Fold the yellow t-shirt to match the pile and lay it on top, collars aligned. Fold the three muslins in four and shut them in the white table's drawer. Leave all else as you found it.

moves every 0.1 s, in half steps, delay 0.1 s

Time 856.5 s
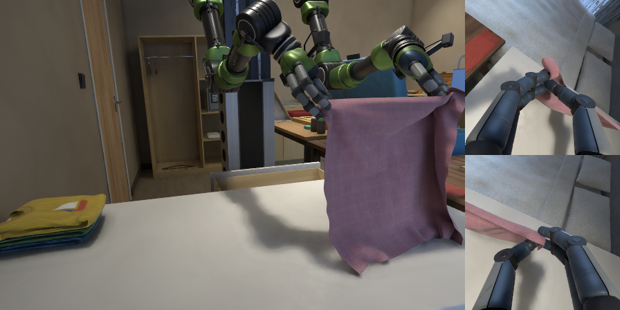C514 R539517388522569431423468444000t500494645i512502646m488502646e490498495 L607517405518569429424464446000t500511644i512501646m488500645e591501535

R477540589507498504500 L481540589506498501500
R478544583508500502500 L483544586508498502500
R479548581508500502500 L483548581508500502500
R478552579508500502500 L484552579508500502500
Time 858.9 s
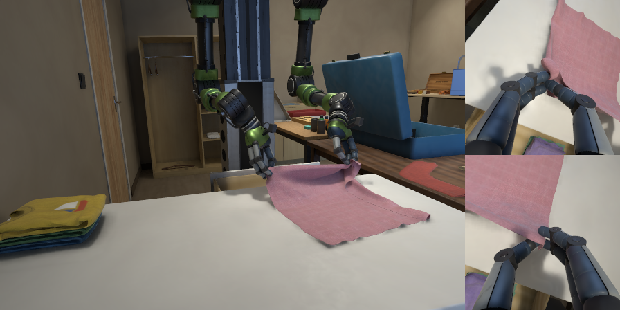C514 R521570460518583447426476437000t500494645i512502646m488502646e471510559 L589570477513583445420476444000t500511644i512501646m488500645e576509599

R486524554504504497500 L489524553505508496500
R489514539503504499500 L492514538
R494506521
hold
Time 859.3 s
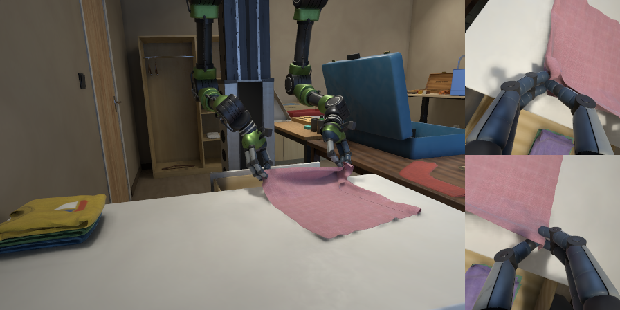C514 R519574468518584448424478439000t500494645i512502646m488502646e469508566 L587574485513584447418479447000t500511644i512501646m488500645e575508604

hold
hold
L502514505504504497500
L500528509507506495500
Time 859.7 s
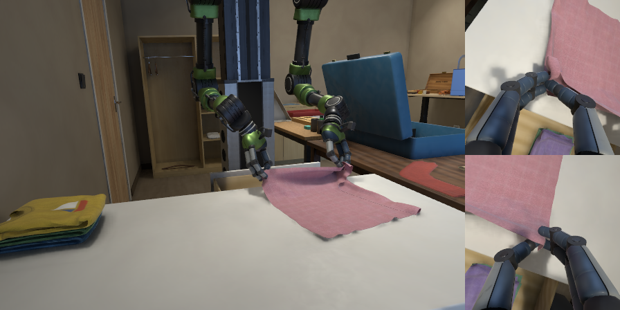C514 R519574468518584448424478439000t500494645i512502646m488502646e468508567 L587574485513584447418479447000t500511644i512501646m488500645e574508605

L501540512509510496500
L501538512511510497500
L503526508
hold
